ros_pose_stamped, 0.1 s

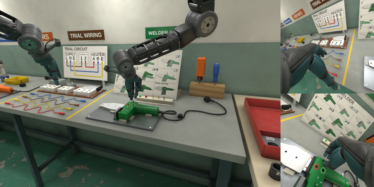R 205 -40 83, 0 1 -100, 87 -49 0, 13, tips 15 33 124, 24 61 125, 6 61 125, -10 40 66. L 223 300 195, 5 -14 -99, -97 -25 -1, 96, tips 15 12 123, 21 -106 124, 4 -106 125, -13 -107 122. Base. Camera -571 6 399, 93 -10 -36, -13 -99 -4
right_pose: {position: {x: 0.2053, y: -0.0404, z: 0.0830}, orientation: {x: -0.863, y: -0.504, z: -0.005, w: 0.006}}
right_gripper: {position: 0.0131}
right_thumb: {thumb_x: 0.0151, thumb_y: 0.0329, thumb_z: 0.1240}
right_index: {index_x: 0.0240, index_y: 0.0611, index_z: 0.1247}
right_middle: {middle_x: 0.0062, middle_y: 0.0609, middle_z: 0.1249}
right_ring: {ring_x: -0.0098, ring_y: 0.0403, ring_z: 0.0658}
left_pose: {position: {x: 0.2227, y: 0.3002, z: 0.1946}, orientation: {x: 0.787, y: -0.612, z: 0.063, w: 0.042}}
left_gripper: {position: 0.0960}
left_thumb: {thumb_x: 0.0150, thumb_y: 0.0120, thumb_z: 0.1231}
left_index: {index_x: 0.0211, index_y: -0.1056, index_z: 0.1242}
left_middle: {middle_x: 0.0040, middle_y: -0.1062, middle_z: 0.1253}
left_ring: {ring_x: -0.0126, ring_y: -0.1069, ring_z: 0.1215}
base: {forward: 0.0000, left: 0.0000, turn_left: 0.000}

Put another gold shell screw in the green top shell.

right_pose: {position: {x: 0.2052, y: -0.0407, z: 0.0841}, orientation: {x: -0.863, y: -0.504, z: -0.005, w: 0.006}}
right_gripper: {position: 0.0141}
right_thumb: {thumb_x: 0.0152, thumb_y: 0.0326, thumb_z: 0.1241}
right_index: {index_x: 0.0240, index_y: 0.0612, index_z: 0.1247}
right_ring: {ring_x: -0.0099, ring_y: 0.0403, ring_z: 0.0651}
base: {forward: 0.0000, left: 0.0001, turn_left: 0.000}
